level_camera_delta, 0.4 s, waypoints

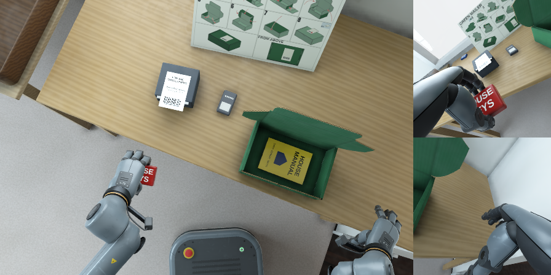R 441 1006 -89, 2 100 2, 74 -3 67, 96, tips 17 -17 120, 29 110 122, 6 110 123, -18 110 119. L -180 975 57, 2 100 8, -19 8 -98, 50, tips 16 -12 124, 26 -78 125, 6 -79 125, -15 -79 121. Base. Camera 1888, 0 99 16, 100 0 0

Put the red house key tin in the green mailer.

R500500500501500499500t500499500i500500499m500500500r500500500 L500499499500501500485t502479497i501511499m500507499r497501500 B489501374
